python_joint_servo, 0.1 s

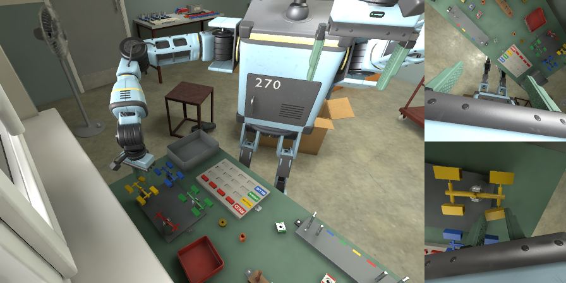R joints 105 62 -123 90 90 -58 35, 448 -439 853, 0 -1 -100, -12 -99 1, 33. L joints 134 16 -82 66 -67 116 -122, 474 98 1338, -1 0 -100, 0 -100 0, 110. Torso joints 492. Base. Camera 921 -23 1509, -74 -22 -64, -29 96 1
right.servo_j([1.840, 1.081, -2.154, 1.579, 1.578, -1.021, 0.613])
right.gripper.move(0.033)
left.servo_j([2.338, 0.276, -1.427, 1.160, -1.176, 2.018, -2.127])
left.gripper.move(0.110)
torso.move(0.492)
base.move(0.000, 0.000, 0.000)

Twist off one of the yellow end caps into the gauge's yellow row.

right.servo_j([1.875, 1.114, -2.151, 1.655, 1.551, -1.055, 0.695])
right.gripper.move(0.001)
left.servo_j([2.338, 0.276, -1.427, 1.162, -1.176, 2.018, -2.127])
